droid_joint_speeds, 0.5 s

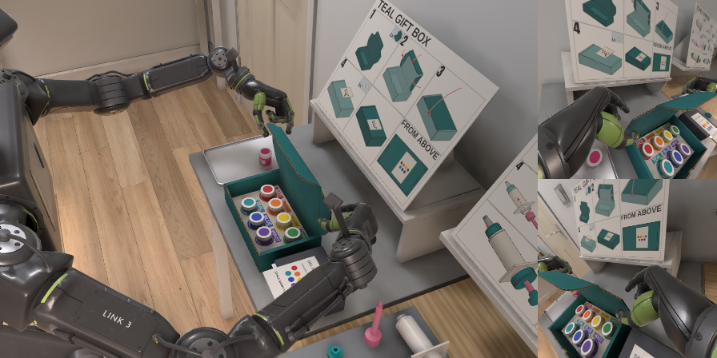R joints 67 44 -69 69 125 -44 5, 613 -147 154, -17 80 -58, 98 22 2, 24, tips 15 20 124, 15 74 126, 7 44 74, -10 40 66, -21 39 59. L joints 50 35 -33 71 95 -60 13, 610 155 155, -15 -80 -58, -98 20 -2, 24, tips 15 -20 124, 15 -74 126, 7 -43 74, -10 -40 66, -21 -39 60. Torso joints 356. Base. Camera 227 -794 951, 26 68 -68, 93 -36 -1

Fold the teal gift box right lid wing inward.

[0.17, 0.00, -0.39, 0.38, -0.54, 0.61, 0.88, 0.74, 0.000, 0.000, 0.000, 0.000, 0.000, 0.000, 0.000, 0.000, 0.000, 0.000, 0.000, 0.000, 0.000, 0.000, 0.000, -0.07, -0.04, -0.16, 0.37, -0.53, 0.38, 0.72, 0.75, 0.000, 0.000, 0.000, 0.000, 0.000, 0.000, 0.000, 0.000, 0.000, 0.000, 0.000, 0.000, 0.000, 0.000, 0.000, 0.000, 0.000, 0.000, 0.000]
